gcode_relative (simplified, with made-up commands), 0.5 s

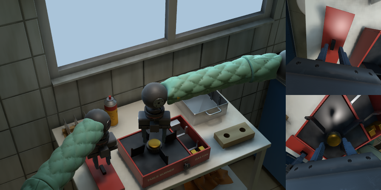R 672 255 934, 0 0 -100, -35 -94 0, 58. L 673 456 882, 0 0 -100, 10 -99 0, 34. Camera -254 630 1985, 72 -26 -64, -35 -94 -1

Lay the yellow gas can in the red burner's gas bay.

T1 G91 G1 X54.7 Y9.7 Z37.5 A16.4 B12.8 C-13.2 S76.3
T2 G91 G1 X-0.3 Y-0.3 Z0.4
